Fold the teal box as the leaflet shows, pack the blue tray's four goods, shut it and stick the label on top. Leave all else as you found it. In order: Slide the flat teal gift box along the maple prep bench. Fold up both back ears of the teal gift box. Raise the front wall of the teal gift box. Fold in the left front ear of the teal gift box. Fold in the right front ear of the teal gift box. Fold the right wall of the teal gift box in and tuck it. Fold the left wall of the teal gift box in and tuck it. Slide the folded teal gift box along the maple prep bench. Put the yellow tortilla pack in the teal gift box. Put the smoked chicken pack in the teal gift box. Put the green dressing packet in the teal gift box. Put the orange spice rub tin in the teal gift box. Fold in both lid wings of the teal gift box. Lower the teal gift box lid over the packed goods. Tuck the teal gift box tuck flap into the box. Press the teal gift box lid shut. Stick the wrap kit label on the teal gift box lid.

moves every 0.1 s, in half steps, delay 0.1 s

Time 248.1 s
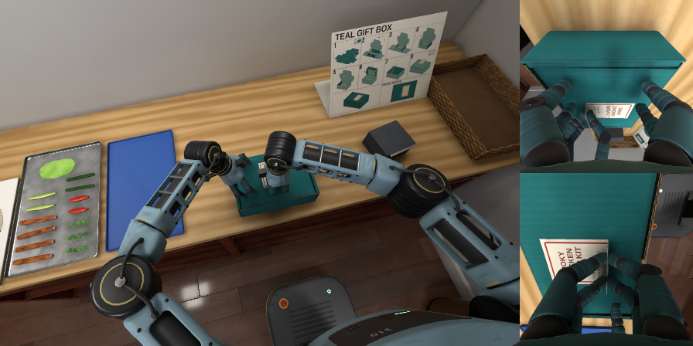C565 R505677326499600501522501402000t519496631i519507630m481507630r481495630e577624298 L483677330541591511479498598086t519551631i519449631m481449631r481551631e440611252

R504512500 Li500501501
Lt501497502i500501501
Ri500487495m500488495r500515492
hold
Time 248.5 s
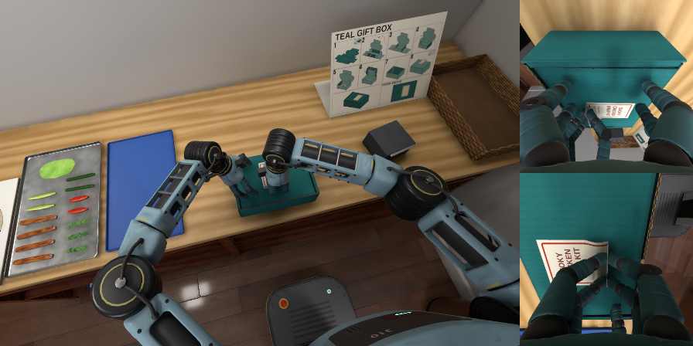C565 R505678326500600500522500402000t519496630i519507630m481507630r481495630e576624298 L483676330541591511479498598085t518551631i519450631m481449631r481551631e440611252

Lt502496501
Rt500508496i500490496m500491496r500512494
Rt500503499i500496499m500497499r500504499
R504510498498500500500t500499500i500501500m500501500r500499500
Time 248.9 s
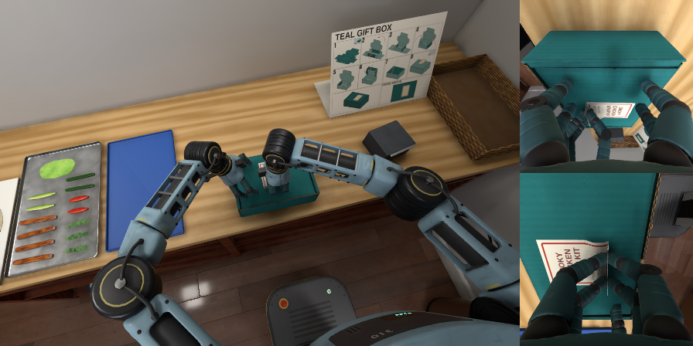C565 R505678326500600500522500402000t519496630i519507630m481507630r481495630e576624298 L483676330540591511479497598085t519551632i519450631m481449631r481551631e440611252

R504510496496500498500t500497500i500503500m500503500r500497500 Lt501496500
R504510494494502498500t500495500i500506500m500505500r500495500
R504508494492502498500t500481500i500520501m500518500r500481500 Lt501495500
R504504494492500498500t500478500i500526501m500519501r500480500 Li500501500
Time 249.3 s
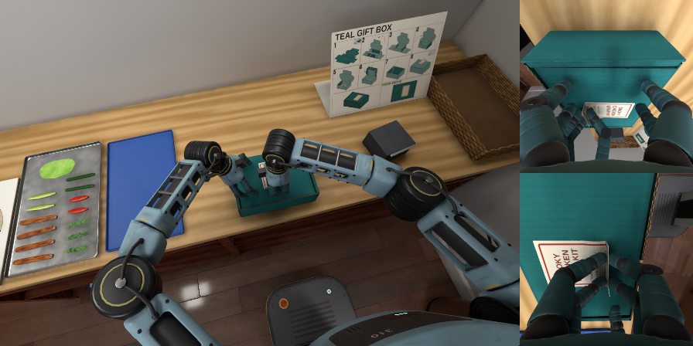C565 R505678325501600498521498402000t519492631i519508629m481511630r481492630e575625297 L483676330540591511479498598085t519551631i519449631m481449631r481551631e440611252

R504502492492500498500i500528501m500513501r500481501
R506502490492500498500t500483501i500525499r500483501
R505502488492500498500t500488501i500524499r500484502 Lt501497501i500502500
R505502488490500498500i500524500r500485502 Li500503500
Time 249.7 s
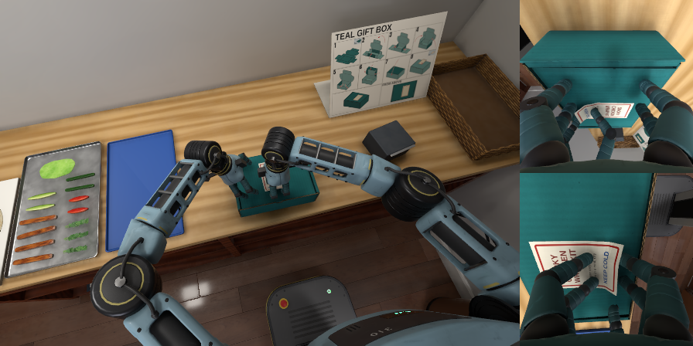C565 R505678325501600494522494403031t519474630i519521629m481526631r481477629e575625297 L483677330540591511479497598085t519549631i519448631m481449631r481551631e440611252

R505502488i500511502r500492502
R504502492490502498500t500506500i500483500m500490498r500509500 Lt501497501
R504504494492500496500t500518497i500464494m500477492r500525494
R504504494490500496500t500527492i500455484m500466484r500539485
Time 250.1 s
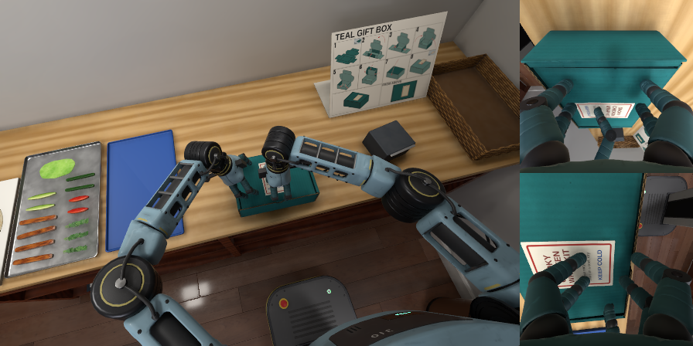C565 R506678323502599490521490403045t519470630i519531631m481522631r481471631e574625296 L483677330540591511479498598085t519551631i519450631m481449631r481551631e440611252

R504502494494500498500t500523492i500465485r500534485
Rt500491503i500515504m500518505r500486504
R504500494
R504500490i500524509m500521507
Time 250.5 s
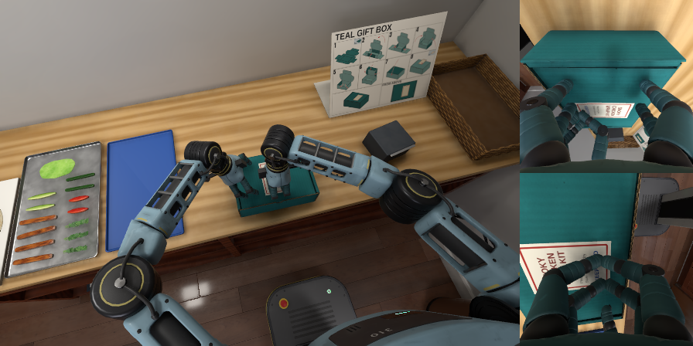C565 R506678322503599487521486403006t519485628i519507625m481509626r481489627e574625296 L483677330540591511479497598084t519550631i519450631m481449631r481551631e440611252

R505500482
R507502476t500495501 Lt501497501
R507502472t500497501r500497501
R509504472t500498501r500498501
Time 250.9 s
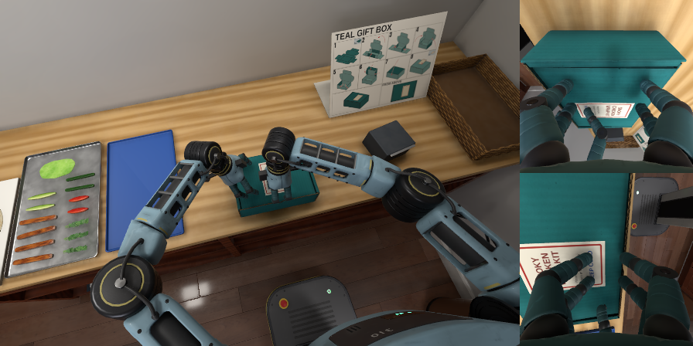C565 R507678319503599487521487403035t519474631i519525631m481525631r481473631e577626298 L483677330540591511479497598084t519550631i519450631m481449631r481551631e440611252

R509504472t500500501
R507504474t500501500r500506500
R507500476500500500500r500511500
R507494478506500500500r500516499
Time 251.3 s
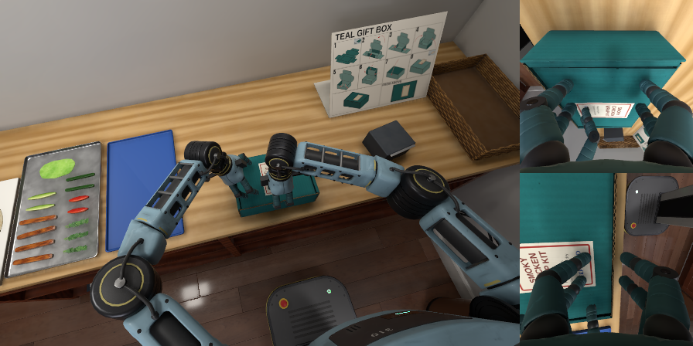C565 R507677315502599488521488403036t519473632i519526631m481526631r481460632e580627299 L483676330540591511479497598084t519550631i519450631m481449631r481551631e440611252

R505484482514498501500r500521498 Lt501498501
R505474486522498503500r500526497 Li500501501
R504478494518498505500r500508499 Lt501499501
R502488498510500504500r500499500
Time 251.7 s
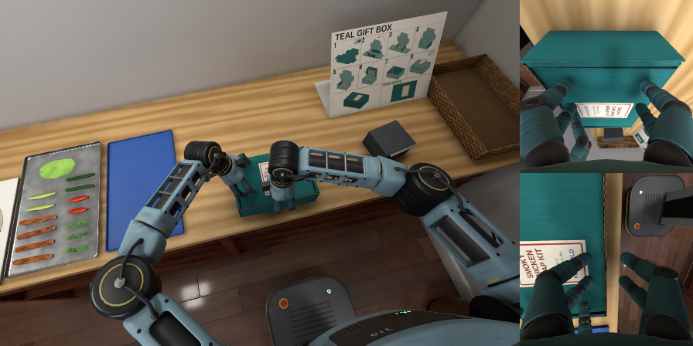C565 R508674312500600499522499402036t519474631i519526631m481526631r481479630e583626301 L483676330540591511479498598083t519551631i519451631m481449631r481551631e440611252

Rr500495501
Li500499500
Rr500497500
Li500499500
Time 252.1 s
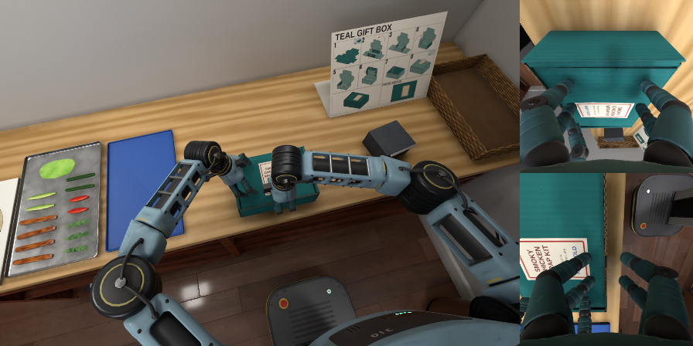C565 R508673313500600500521500402036t519474631i519526631m481526631r481474631e584625301 L483676330540591511479498598083t519550632i519451632m481449631r481551631e440611252

R500500506504500500500
R499498514510500502500 Li500498499
R495498526518500503500
R494496536526500507500 Lt501499500
R492498544532500506500 Li500499500
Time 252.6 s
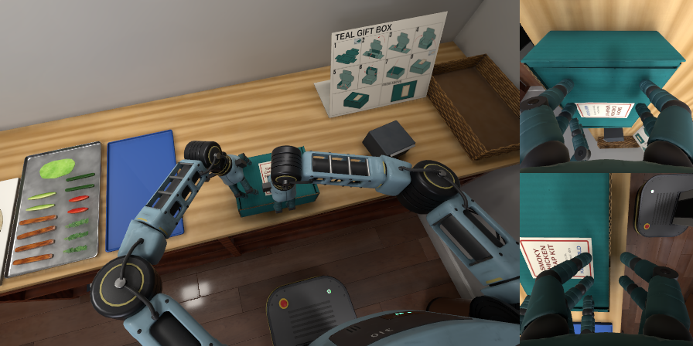C565 R507673316498600509521509403036t519474631i519526631m481526631r481474631e584624301 L483676330540591511479497598085t518550631i519449631m481449631r481551631e440611252

R492496548538500508500
R492496548538500508500
R492498546534500508500 Li500501500
R494508540526500507500
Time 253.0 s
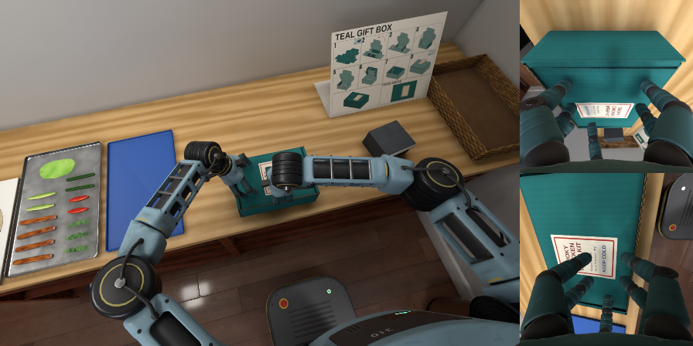C565 R506672324494596527520528406036t519474631i519526631m481526631r481474631e585623302 L483677330540591511479497598085t518550631i519449631m481449631r481551631e440611252

R496522532516500503500
R495526530508500502500
R492522538
R490512549 Li500501501
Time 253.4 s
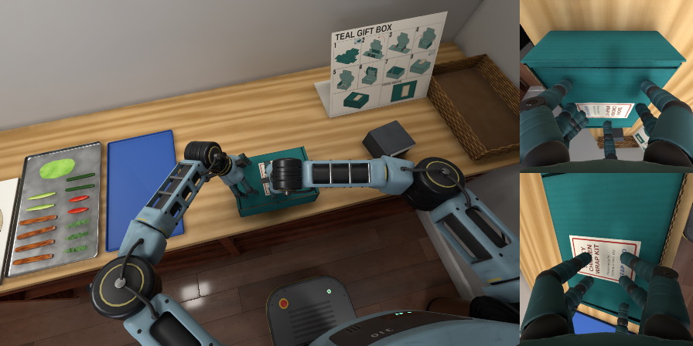C565 R504675330492593536520537409036t519474631i519526631m481526631r481474631e584624302 L483677330540591511479497598085t518551631i519449631m481449631r481551631e440611252

R491506556
R489504559i500501500
R489504563
R487504563
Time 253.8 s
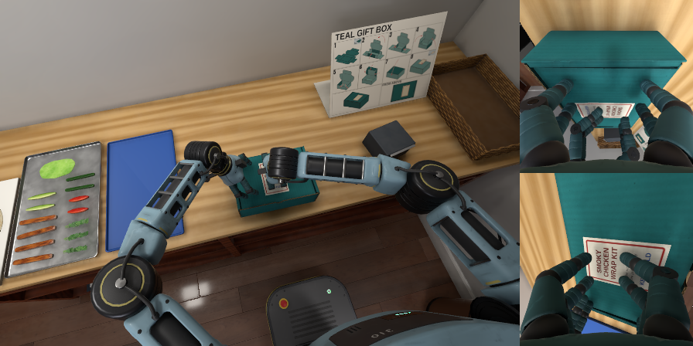C565 R502676339492593536520537409035t519474631i519525631m481525631r481474631e580623300 L483676330540591511479498598085t519551631i519450631m481449631r481551631e440611252

R487504565i500502500 Lt501498501
R489496561m500502501 L502508498
R492482550 L502500498
R494464538i500501501 L502488498
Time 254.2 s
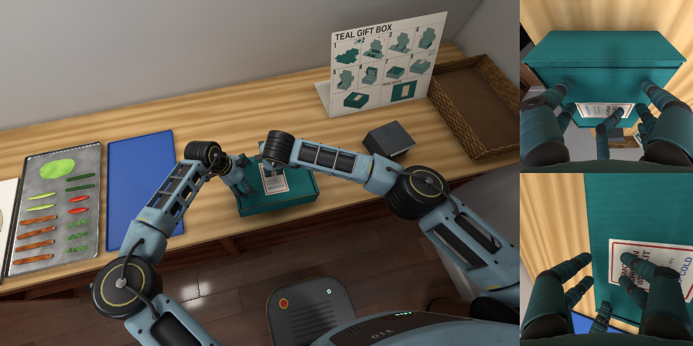C565 R500675350493593535520536409037t519474631i519527631m481526631r481474631e572622295 L483676330540591511479498598085t519551631i519450632m481449631r481551631e440611252

R497442520i500500501 L502472498
R500444506i500499500m500499500 L504466496i500499499
R504460498 L504472496t500500499
R506482496 Lt499501499
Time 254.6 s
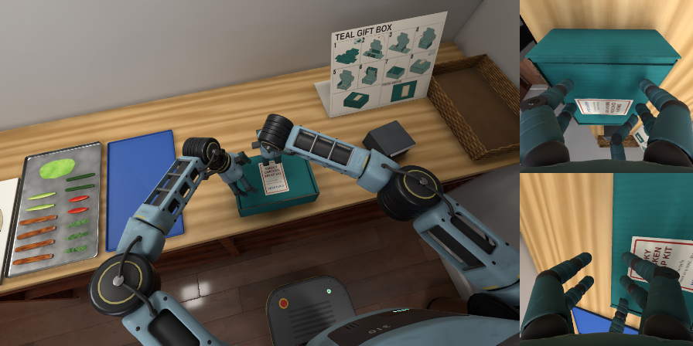C565 R499668353492593536520537409037t519474631i519527631m481527632r481474631e570617294 L483673330541591509479500598083t519549632i519450631m481449631r481551631e440610252

L502496498
hold
Lt500501500
hold
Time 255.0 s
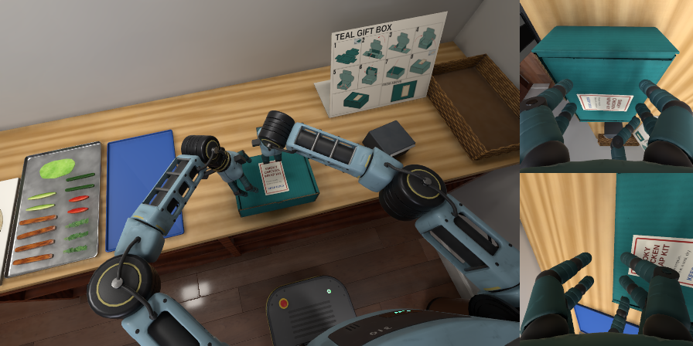C565 R499667353492593536520537409036t519474631i519526631m481526632r481474631e570617294 L483672330541591509479500598085t518550631i519449631m481449631r481551631e440610252

hold
R506498494 L504498498
R506498492 L504498498
hold
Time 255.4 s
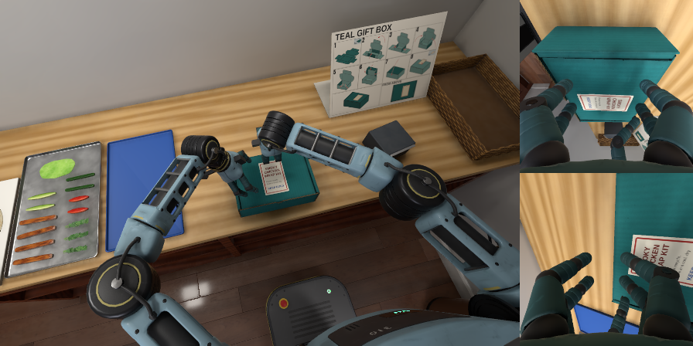C565 R499666353492593536520537409036t519474631i519526631m481526632r481474631e571617295 L483672330541591509479500598085t519551631i519449631m481449631r481551631e440610252

R506500496 L504498498
hold
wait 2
R514482493t500493500i500507500m500507500r500493500 L498486494t500502500i500498500m500498500r500502500
R526466491t500481500i500519500m500519500r500481500 L491474488
